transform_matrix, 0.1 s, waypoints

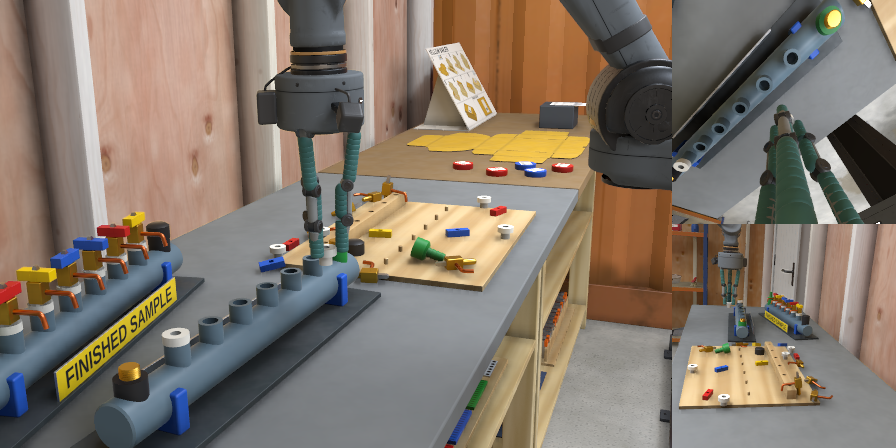R 552 53 131, 0 0 -100, -3 -100 0, 24. Base. Camera 178 859 397, 39 -88 -27, -92 -40 -2
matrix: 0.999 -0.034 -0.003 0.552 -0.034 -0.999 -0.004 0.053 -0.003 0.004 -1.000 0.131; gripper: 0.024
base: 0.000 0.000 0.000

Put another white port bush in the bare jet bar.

matrix: 1.000 -0.008 0.003 0.604 -0.008 -1.000 -0.002 0.184 0.003 0.002 -1.000 0.131; gripper: 0.000
